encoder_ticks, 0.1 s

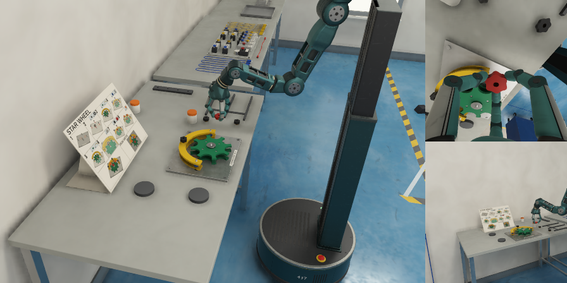R joints -17 14 98 -11 -77 -159, 500 114 118, -4 5 -100, -100 7 4, 37, tips 0 -26 152, 23 13 152, -24 14 151. Torso joints 820. Base. Camera 175 1687 1053, 18 -81 -56, -97 -23 2
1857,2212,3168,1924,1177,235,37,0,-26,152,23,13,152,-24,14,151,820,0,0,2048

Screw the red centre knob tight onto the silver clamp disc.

1792,2231,3138,1929,1201,226,22,0,-12,146,4,2,143,-6,4,143,820,0,0,2048
